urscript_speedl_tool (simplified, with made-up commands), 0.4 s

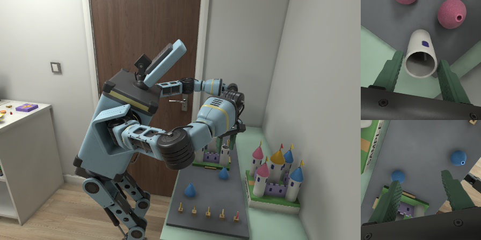R 205 457 782, 0 100 0, -85 0 -52, 57. L 372 590 1444, 0 100 0, -32 0 95, 50. Base. Camera 1570, 2 40 92, 100 -5 0

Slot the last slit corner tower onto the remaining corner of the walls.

right: speedl(in_tool([0.000, 0.000, 0.000, 0.00, 0.00, 0.00]), a=5)
right: rq_move(122)
left: speedl(in_tool([-0.001, -0.002, 0.032, 0.00, 0.00, -0.01]), a=5)
left: rq_move(158)
set_base([0.000, 0.000, 0.000])
